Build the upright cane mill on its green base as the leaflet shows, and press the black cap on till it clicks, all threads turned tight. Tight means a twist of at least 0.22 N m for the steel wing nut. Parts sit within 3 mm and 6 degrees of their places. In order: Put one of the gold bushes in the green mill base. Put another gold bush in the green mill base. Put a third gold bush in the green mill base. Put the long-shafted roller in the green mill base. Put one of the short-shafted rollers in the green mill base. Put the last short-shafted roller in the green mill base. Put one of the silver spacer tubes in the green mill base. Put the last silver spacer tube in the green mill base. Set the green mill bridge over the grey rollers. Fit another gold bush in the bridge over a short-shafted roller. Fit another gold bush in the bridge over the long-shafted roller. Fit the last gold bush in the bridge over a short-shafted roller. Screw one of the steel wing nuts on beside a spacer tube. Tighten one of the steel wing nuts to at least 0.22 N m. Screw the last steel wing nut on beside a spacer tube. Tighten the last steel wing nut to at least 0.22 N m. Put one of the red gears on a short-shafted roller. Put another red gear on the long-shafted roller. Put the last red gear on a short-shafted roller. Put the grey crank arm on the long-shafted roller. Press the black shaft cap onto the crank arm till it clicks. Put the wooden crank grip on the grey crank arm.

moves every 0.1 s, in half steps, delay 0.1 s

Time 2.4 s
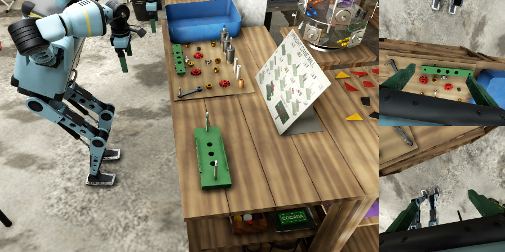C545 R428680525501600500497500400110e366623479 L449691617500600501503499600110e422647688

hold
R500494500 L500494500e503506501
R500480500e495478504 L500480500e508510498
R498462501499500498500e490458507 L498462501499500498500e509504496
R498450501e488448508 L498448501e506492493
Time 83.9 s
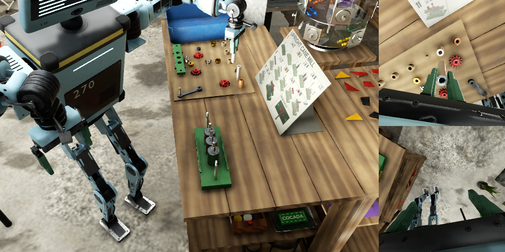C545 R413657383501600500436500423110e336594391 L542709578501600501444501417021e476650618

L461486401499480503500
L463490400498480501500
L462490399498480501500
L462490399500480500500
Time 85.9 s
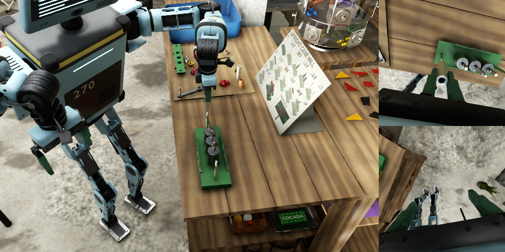C545 R413657383501600500436500423110e336595391 L506700485500600501506501400021e513652562

hold
L500502500
L500514500
L501528502501500497500
L501536502
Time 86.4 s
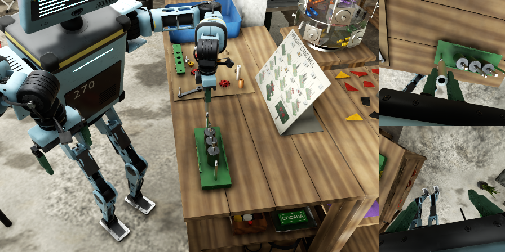C545 R413657383501600500436500423110e336595391 L506702485500600501506501400021e513653562

L501536502
L500546500e500512504
L500558500e499516503
L500562500e498522501
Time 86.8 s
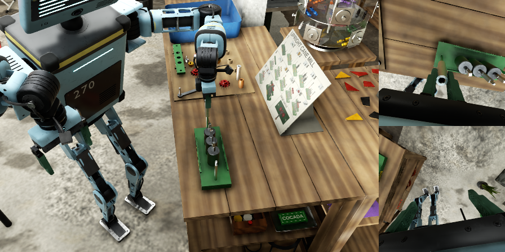C545 R413657383501600500436500423110e336595391 L506711485501600501506501400021e513657562

L500562500e498524501
L500564500
L500562500
L500548500
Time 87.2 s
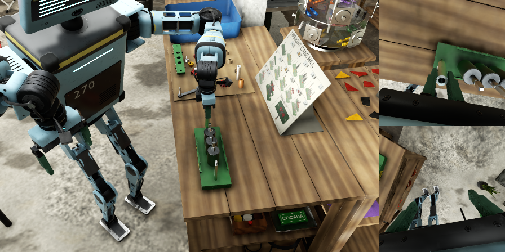C545 R413657383501600500436500423110e336595391 L506725485500600501506501400021e512662561

L500534500
L500518500
hold
hold
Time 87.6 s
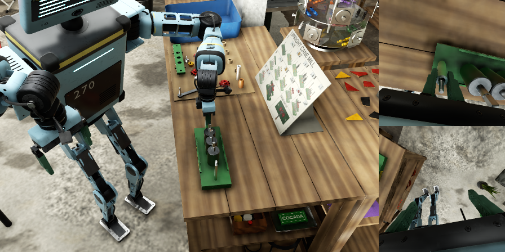C545 R412657383501600500436500423110e336595391 L506731485501600501506501400021e512664561

L501502502500500500515
hold
hold
hold
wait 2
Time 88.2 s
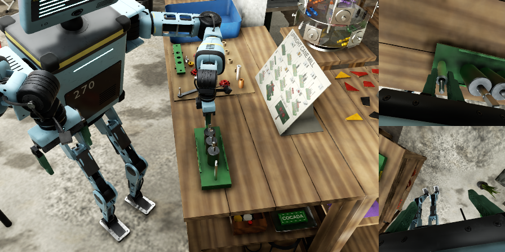C545 R413657383501600500436500423110e336595391 L506731485501600501506501400027e512664561

hold
hold
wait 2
L499484498
L499456498
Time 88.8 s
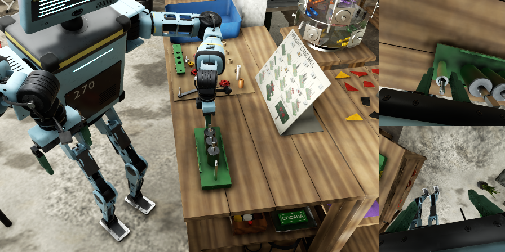C545 R413657383501600500436500423110e336595391 L506731486501600501506501400036e512664561

L504430509
L512414525
L524426551
L536456578e482472579
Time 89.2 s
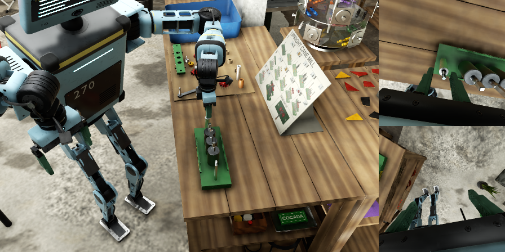C545 R412657383501600500436500423110e336595391 L508716489501600501506501400036e512657568

L545488596e472482592
L546504600e464490594
L546514600
L548516599
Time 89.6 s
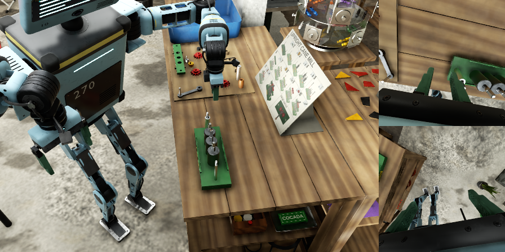C545 R413657383501600500436501423110e336595391 L517713509501600501506500400036e504655587

L549516601
L547514602
L546516600
L546518600
